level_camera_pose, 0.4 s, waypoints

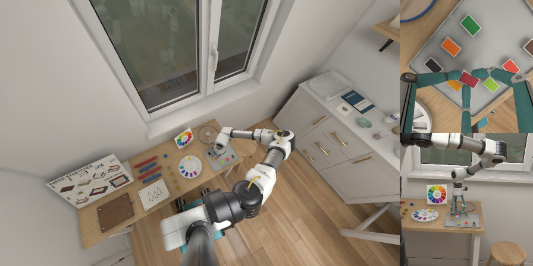R 136 1192 413, 0 100 0, 67 0 -74, 21, tips 0 -16 198, 15 8 198, -15 8 198. Base. Camera 1995, 0 89 46, 100 1 0
R534798353500600500567500426021t500500500i500500500m500500500 B500500500

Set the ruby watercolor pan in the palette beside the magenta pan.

R510798338500600500584500446006t500509497i484492494m514493495
